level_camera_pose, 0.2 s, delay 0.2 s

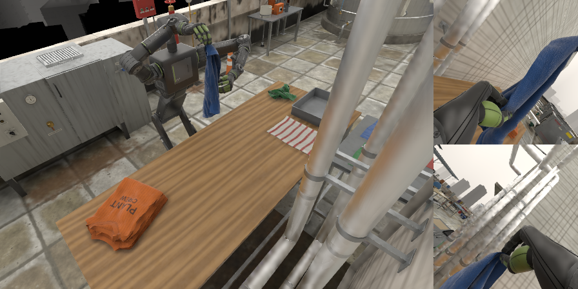R -56 430 1171, 54 63 -57, 57 -76 -31, 0, tips 15 42 123, 16 58 126, 4 56 125, -13 50 122, -28 52 109. L -32 678 1205, -90 10 -43, -42 6 90, 0, tips 14 -40 125, 20 -52 126, 2 -47 125, -12 -47 121, -28 -49 109. Base. Camera 1113, -3 68 73, 100 4 0
R486607543554563443557424469000t500500500i500500500m500500500r500500500l500500500 L492670551410510457458506590000t500500500i500500500m500500500r500500500l500500500 B500500500

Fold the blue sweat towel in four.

Rt504525487i503480492m500492497 Lt505467484i499520491m502508496r500499500l500499500
